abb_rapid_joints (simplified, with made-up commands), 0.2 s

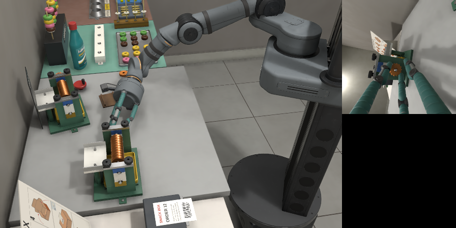R joints 35 -62 98 38 74 77 56, 575 411 59, -10 97 -24, 86 -4 -51, 42. Torso joints 708. Base. Camera 139 1141 821, 24 -73 -64, -95 -31 0
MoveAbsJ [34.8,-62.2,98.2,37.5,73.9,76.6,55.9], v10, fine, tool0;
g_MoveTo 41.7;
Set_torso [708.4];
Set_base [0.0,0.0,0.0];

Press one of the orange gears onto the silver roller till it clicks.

MoveAbsJ [34.5,-63.9,97.7,38.5,76.1,74.8,55.9], v100, fine, tool0;
g_MoveTo 35.5;
